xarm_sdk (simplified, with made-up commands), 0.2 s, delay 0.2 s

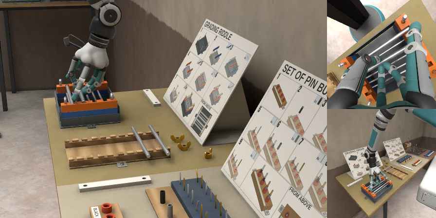R 497 45 81, -36 11 -93, 92 -10 -37, 8, tips 0 -12 147, 95 -31 143, 6 9 146, -7 10 146, -91 -30 145. Base. Camera 145 -1547 578, 34 88 -33, 93 -37 -1
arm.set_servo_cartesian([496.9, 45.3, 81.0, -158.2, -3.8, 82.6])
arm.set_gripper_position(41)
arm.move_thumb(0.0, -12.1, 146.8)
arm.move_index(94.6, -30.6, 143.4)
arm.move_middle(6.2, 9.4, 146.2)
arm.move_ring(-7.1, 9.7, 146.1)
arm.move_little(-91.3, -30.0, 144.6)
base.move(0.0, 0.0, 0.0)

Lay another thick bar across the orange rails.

arm.set_servo_cartesian([495.4, 41.3, 74.1, -158.1, -3.3, 82.0])
arm.set_gripper_position(0)
arm.move_thumb(0.0, -4.5, 142.8)
arm.move_index(99.0, -32.2, 140.1)
arm.move_middle(1.4, 2.4, 141.5)
arm.move_ring(-3.9, 5.5, 143.2)
arm.move_little(-91.1, -30.0, 144.7)
